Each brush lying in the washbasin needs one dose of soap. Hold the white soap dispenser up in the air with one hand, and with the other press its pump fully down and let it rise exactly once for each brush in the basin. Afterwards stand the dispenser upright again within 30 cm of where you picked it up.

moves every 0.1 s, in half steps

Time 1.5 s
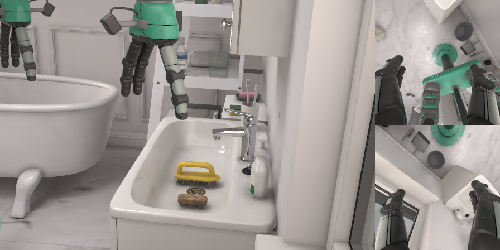C519 R486546419500600500441500581126t500425646i512574647m488574647e435475381 L410549480500600500559500419126t500575645i512426647m488426647e357479446

Lt500499500i500501500m500501500
Rt500506500i500494500m500494500 L508504503500500497500t500494500i500506500m500506500
Rt500512500i500489500m500489500 L522512510502502493500t500488500i500512500m500512500
Rt500511500i500489500m500489500 L539520516503506489500t500492500i500503500m500503500
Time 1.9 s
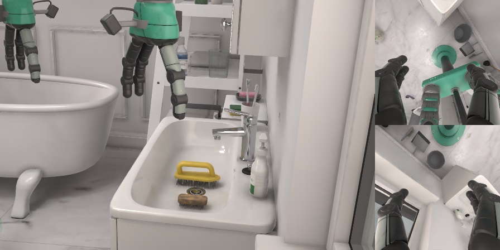C519 R486546419500600500441500581119t500432646i512567647m488567647e435475381 L413550481502600500558499419119t500568646i512433647m488433647e358480447

Rt500509499i500490499m500490499 L555526523505508485500t500493502i500505501m500505501
Rt500507500i500489500m500489500 L572534529508508479500t500502500i500502500m500502500
Rt500506500i500489500m500489500 L585540534510510475500t500500499
Rt500506500i500488500m500488500 L590544537510510472500t500499498i500503499m500503499
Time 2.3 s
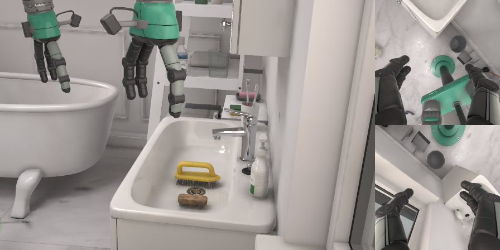C519 R486546419500600500441500581092t500443646i512552647m488552647e435475381 L430558488517598505552495414110t500565646i512437647m488437647e363483451

Rt500506500i500489500m500489500 L591546539510510472500t500498500i500500499m500500499
Rt500507500i500489500m500489500 L593546540510512472500t500489502i500508501m500508501
Rt500508500i500488500m500488500 L594546539511512471500t500499500i500501500m500501500
Rt500509500i500488500m500488500 L591546539510510469500t500495501i500505501m500505501
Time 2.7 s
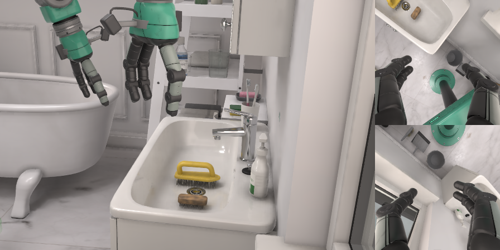C519 R486546419500600500441500581069t500452646i512538647m488538647e435475381 L449567496535593509543492410101t500559646i512442647m488442647e370490458

Rt500509500i500488500m500488500 L591544539510510469500t500504499i500497500m500497500
Rt500509500i500488500m500488500 L593546540511512471500i500497499m500497499
Rt500509500i500488500m500488500 L594548539511512471500i500497499m500497499
Rt500512500i500494500m500494500 L591548539511510471500
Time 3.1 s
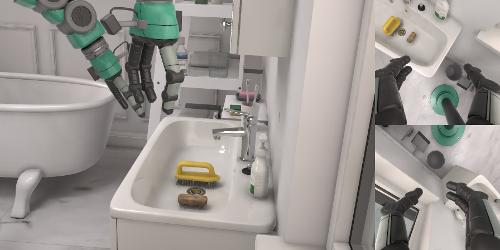C519 R486546419500600500441500581044t500463646i512524647m488524647e435475381 L469577505553584511534491406106t500562646i512439647m488439647e378499467

Rt500512500i500494500m500494500 L590548537509510471500
Rt500513500 L593548537509510471500
Rt500502499 L594546539510510469500
Rt500507498i500492498m500492498 L593548540511510471500
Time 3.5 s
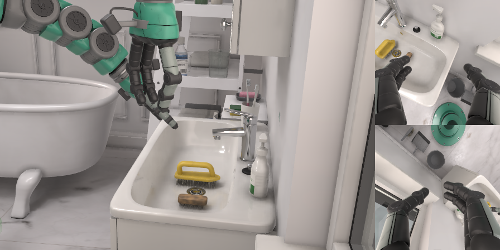C519 R486546419500600500441500581029t500474645i512520647m488520647e435475381 L489586513568572510524491403106t500562646i512439646m488439646e387513478

Rt500504500i500499500m500499500 L593548540511510471500
L593548540510510469500
Rt500501500i500501500m500501500 L592558536511510471500
Rt500502500i500501500m500501500 L583556533510508472500e556614509
